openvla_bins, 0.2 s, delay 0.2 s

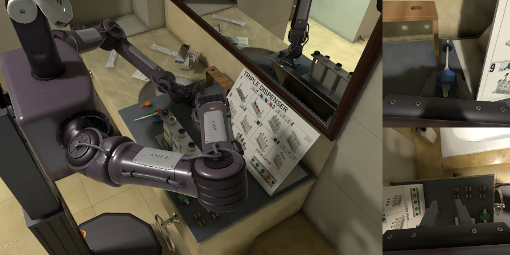R 123 148 1025, 29 69 67, -83 53 -18, 35. L 104 -83 1488, 74 28 61, 27 71 -65, 35. Base. Camera 1080, 1 -68 -73

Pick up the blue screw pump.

128 128 128 128 128 128 82 126 126 128 130 133 128 0 128 128 128
